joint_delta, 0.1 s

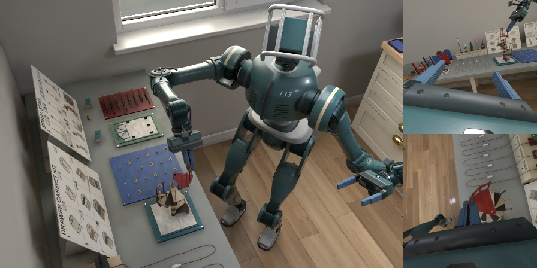R joints 92 34 -72 88 -86 74 -5, 558 -62 292, 29 50 -82, 87 -50 1, 3. L joints -17 29 69 123 112 -79 115, 319 435 287, 86 -51 -7, -49 -77 -41, 110. Torso joints 372. Base. Camera 1294 454 1411, -58 -38 -73, -58 82 4

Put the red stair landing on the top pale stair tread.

R497488500472500497482502 B500500500
